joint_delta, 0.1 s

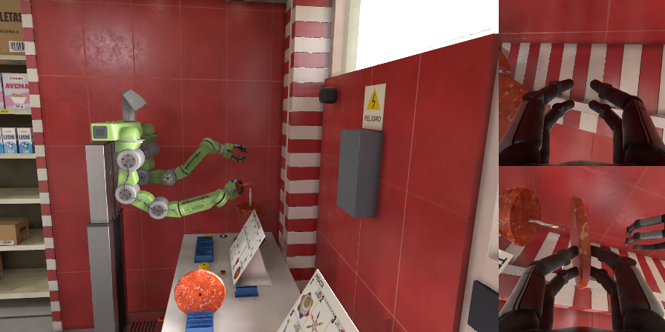R joints 0 -8 57 57 105 -73 -70, 631 23 420, 47 88 4, -27 11 96, 8, tips 19 -10 145, 18 13 146, -18 13 146, -18 -11 144. L joints -20 -5 85 58 -20 -89 -123, 667 170 589, 87 43 -26, 23 11 97, 23, tips 19 19 146, 18 -20 147, -18 -20 147, -18 20 147. Torso joints 771. Base. Camera 484 -1811 864, 11 98 -17, 99 -11 1

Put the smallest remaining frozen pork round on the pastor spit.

R435579428437548602452492t500528483i500456467m500456467r500540473 L500499501501500500500501t500500501i500500500m500499500r500500500 B500500500
